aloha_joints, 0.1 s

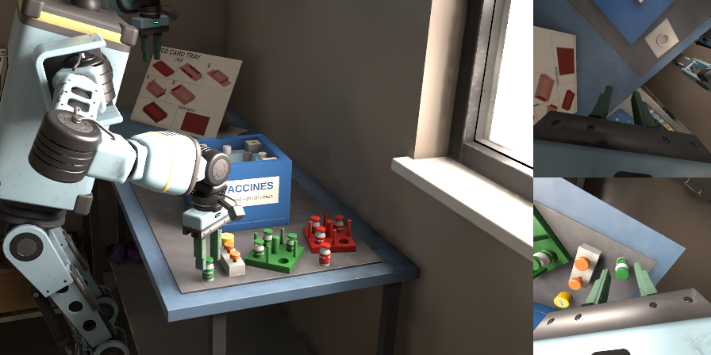R joints 117 108 -124 131 -109 73 -102, 237 -470 56, 0 0 -100, -78 -63 0, 42. L joints 134 85 -88 133 111 -108 -7, 295 372 319, 0 0 -100, -85 -52 0, 34. Torso joints 472. Base. Camera -97 -1655 715, 34 87 -36, 94 -35 3
[2.341, 1.475, -1.543, 2.314, 1.944, -1.888, -0.120, 0.31, 2.043, 1.881, -2.168, 2.287, -1.911, 1.277, -1.780, 0.38, 0.472, 0.000, 0.000, 0.000]

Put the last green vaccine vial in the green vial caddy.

[2.341, 1.476, -1.543, 2.314, 1.944, -1.888, -0.121, 0.31, 2.028, 1.865, -2.193, 2.273, -1.931, 1.238, -1.769, 0.38, 0.472, 0.000, 0.000, 0.000]
